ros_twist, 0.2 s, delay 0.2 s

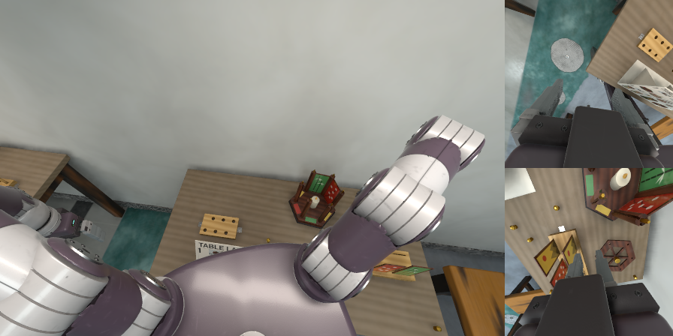R 236 -478 242, 1 -1 -100, 93 -37 1, 26. L 280 419 406, -1 -1 -100, 0 -100 1, 94. Base. Camera 11 -15 1019, 55 -12 -83, -21 -98 0

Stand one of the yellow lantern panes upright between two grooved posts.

right_twist: {linear: {x: -0.097, y: -0.020, z: -0.088}, angular: {x: -0.02, y: 0.02, z: 0.02}}
right_gripper: {position: 0.026}
left_twist: {linear: {x: -0.005, y: -0.003, z: 0.002}, angular: {x: 0.00, y: 0.00, z: 0.00}}
left_gripper: {position: 0.094}
cmd_vel: {linear: {x: 0.000, y: 0.000}, angular: {z: 0.00}}
